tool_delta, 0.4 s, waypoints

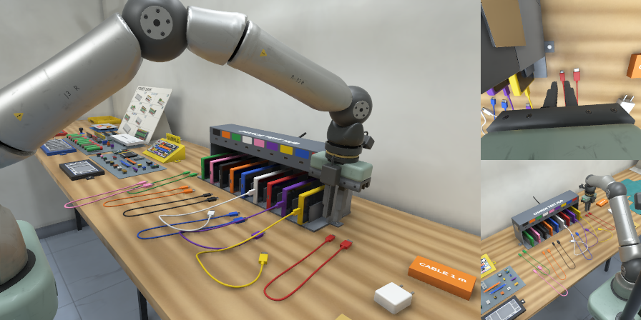R 196 282 582, -4 100 4, 70 6 -71, 13. Base. Camera 344, 0 28 96, 100 -1 0

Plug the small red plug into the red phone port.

R498501536515500498500 B500500500
